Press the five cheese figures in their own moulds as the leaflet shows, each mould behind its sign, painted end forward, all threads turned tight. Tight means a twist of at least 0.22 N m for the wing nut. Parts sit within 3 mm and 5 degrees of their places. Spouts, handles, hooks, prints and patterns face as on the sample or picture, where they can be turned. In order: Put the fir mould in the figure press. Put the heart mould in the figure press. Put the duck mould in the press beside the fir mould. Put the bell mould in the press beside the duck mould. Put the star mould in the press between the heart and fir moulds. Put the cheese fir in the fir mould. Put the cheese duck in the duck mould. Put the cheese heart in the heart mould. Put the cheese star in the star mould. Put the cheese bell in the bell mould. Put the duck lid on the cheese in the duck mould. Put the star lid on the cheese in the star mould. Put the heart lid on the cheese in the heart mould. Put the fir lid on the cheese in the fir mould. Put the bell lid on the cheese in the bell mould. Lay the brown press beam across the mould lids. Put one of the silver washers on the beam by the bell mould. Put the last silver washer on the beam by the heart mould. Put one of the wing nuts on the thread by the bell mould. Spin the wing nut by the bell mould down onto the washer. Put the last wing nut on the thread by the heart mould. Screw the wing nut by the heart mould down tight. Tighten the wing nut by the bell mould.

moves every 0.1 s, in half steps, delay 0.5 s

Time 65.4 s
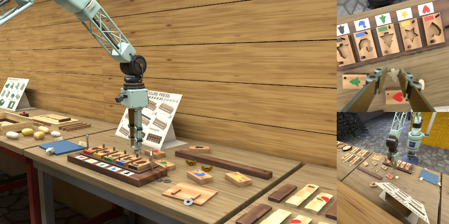C510 R465590600501600501455500589038e400432533

R480516480
R493514492
hold
hold
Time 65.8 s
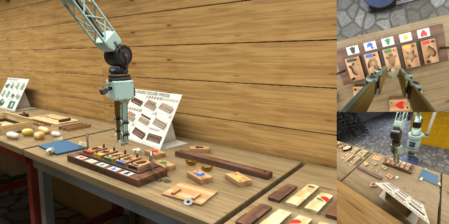C510 R451583587502600501455500590038e391417524

hold
hold
R498510499
R497518501
